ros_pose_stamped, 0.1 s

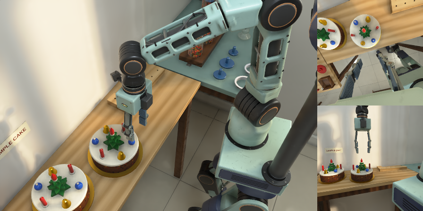R 372 169 237, 1 1 -100, -22 -97 -1, 61. Camera 130 708 1018, 20 -63 -75, -95 -31 1
pose: {position: {x: 0.3720, y: 0.1694, z: 0.2373}, orientation: {x: -0.994, y: 0.112, z: -0.002, w: 0.004}}
gripper: {position: 0.0605}

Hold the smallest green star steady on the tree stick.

finished: true
